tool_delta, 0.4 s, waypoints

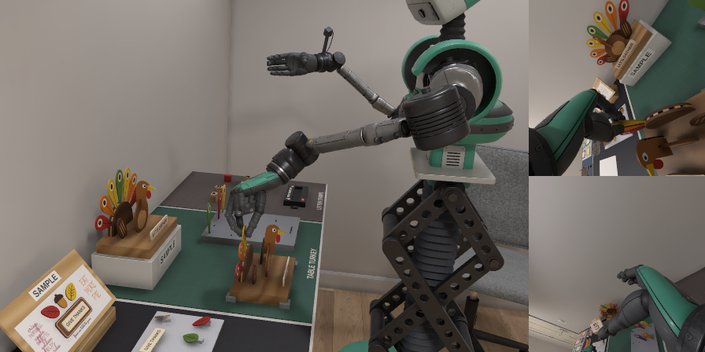R 80 131 1628, -37 1 -93, -93 5 37, 96, tips 15 -12 123, 21 106 124, 4 106 125, -13 107 122, -28 104 102. L -22 446 1005, -8 88 -46, 100 9 1, 1, tips 13 -37 125, 24 -51 126, 6 -55 125, -10 -38 58, -22 -42 51. Base. Camera 589, 2 30 95, 100 -5 0

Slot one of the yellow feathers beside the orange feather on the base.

R500500500 L500500501500500500515t501506499i500489500m500493500r500499505l501502505 B500500500
